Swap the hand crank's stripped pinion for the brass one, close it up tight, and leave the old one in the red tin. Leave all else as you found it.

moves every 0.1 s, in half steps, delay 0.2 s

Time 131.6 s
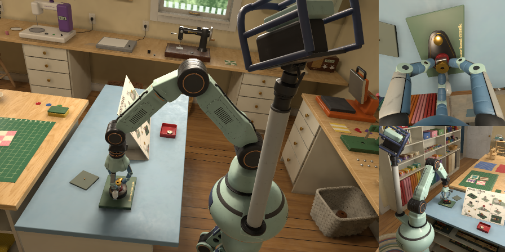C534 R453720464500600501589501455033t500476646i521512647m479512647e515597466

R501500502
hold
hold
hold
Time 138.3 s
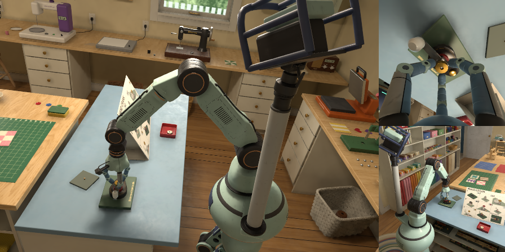C534 R453720464500600499443500582032t500476646i521512646m479512647e515597467

R500500500500434500500
R500500500500476500500
hold
hold
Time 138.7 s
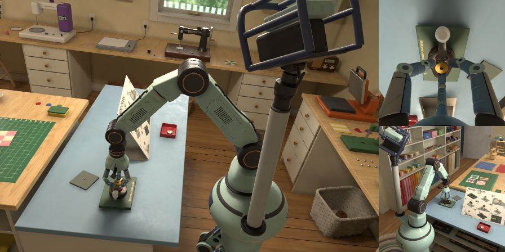C534 R453720464500600499410500544032t500476646i521512646m479512647e515597467

hold
hold
hold
R500502500
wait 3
Rt500504500i496497500m505497499
R502500499
R502500499500502500500
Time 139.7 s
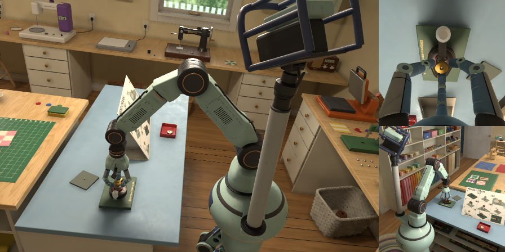C534 R453720464500600499410500544032t500476646i521512646m479512647e515597467

R500500500500506500500t500504500i496498500m502499500
R500500500500510500500t500501500i497498499m503498499
R500500500500514500500t500506497i491495495m509494495
R500500500500530500500t500510495i486492492m514491492
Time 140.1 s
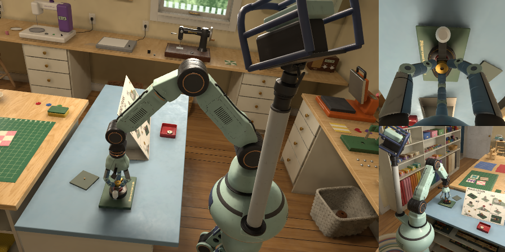C534 R453720464500600499411500546025t500480647i518510647m482511647e515597467

R500500500500552500500
R500500500500580500500
R500500500500602500500i487494494m513492494
R500498500500614500500t500510496i486493493m513491493
